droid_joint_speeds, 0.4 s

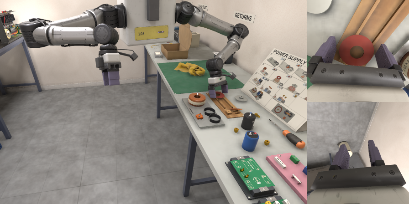R joints 79 67 -80 124 -116 84 -45, 485 -328 1110, 40 -9 -91, 90 23 37, 46. L joints 48 65 -88 126 -151 69 86, 388 306 879, 38 8 -92, 20 -98 0, 94. Torso joints 503. Base. Camera 1168 -435 1429, -79 32 -52, 38 92 0

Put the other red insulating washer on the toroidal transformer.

[0.00, 0.00, 0.00, 0.00, 0.00, 0.00, 0.00, 0.51, 0.00, 0.00, 0.00, 0.00, 0.00, 0.00, 0.00, 0.22, 0.000, 0.000, 0.000, 0.000]
